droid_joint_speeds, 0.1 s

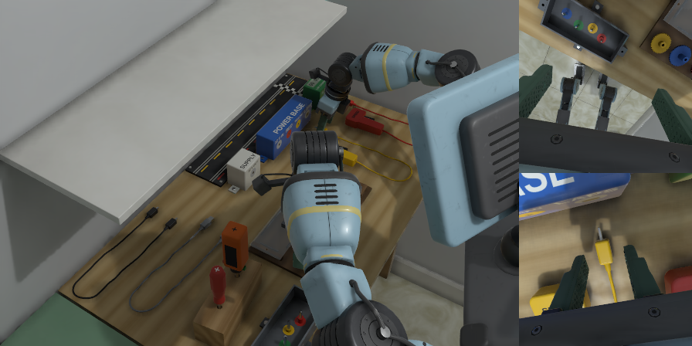R joints -25 120 28 60 121 -58 2, 566 -645 33, 18 -6 -98, -28 -96 1, 40. L joints 152 7 -90 77 -64 100 -108, 499 -11 277, 0 0 -100, 0 -100 0, 110. Torso joints 289. Base. Camera 404 651 1083, 19 -69 -70, -96 -27 0

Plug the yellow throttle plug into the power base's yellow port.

[-0.11, -0.01, 0.02, 0.00, 0.02, 0.10, 0.00, 0.63, 0.00, 0.00, 0.00, 0.00, 0.00, 0.00, 0.00, 0.00, 0.000, 0.000, 0.000, 0.00]
